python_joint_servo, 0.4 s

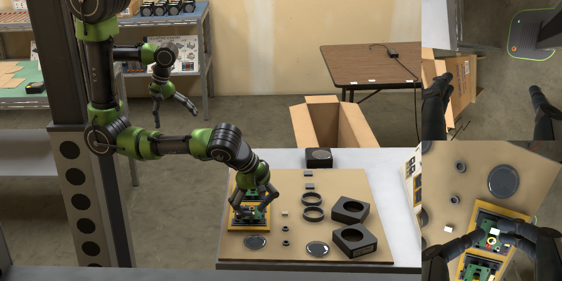R joints 18 -12 113 27 -71 136, 431 -285 981, 0 0 -100, -91 -41 0, 18, tips 0 -18 130, 12 17 131, -12 17 131. L joints 0 -57 145 0 -108 0, 136 220 1031, 34 0 -94, -94 0 -34, 126, tips 0 75 145, 12 -74 147, -12 -74 147. Torso joints 811. Base. Camera 489 -1397 1762, -13 88 -45, 99 11 -6
right.servo_j([0.312, -0.213, 1.968, 0.470, -1.234, 2.373])
right.gripper.move(0.018)
right.move_thumb(0.000, -0.018, 0.130)
right.move_index(0.012, 0.017, 0.131)
right.move_middle(-0.012, 0.017, 0.131)
left.servo_j([0.003, -0.992, 2.522, 0.001, -1.885, -0.006])
left.gripper.move(0.126)
left.move_thumb(0.000, 0.075, 0.145)
left.move_index(0.012, -0.074, 0.147)
left.move_middle(-0.012, -0.074, 0.147)
torso.move(0.811)
base.move(0.000, 0.000, 0.000)

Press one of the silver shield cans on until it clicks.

right.servo_j([0.301, -0.182, 1.930, 0.466, -1.225, 2.381])
right.move_index(0.012, 0.016, 0.131)
right.move_middle(-0.012, 0.017, 0.130)
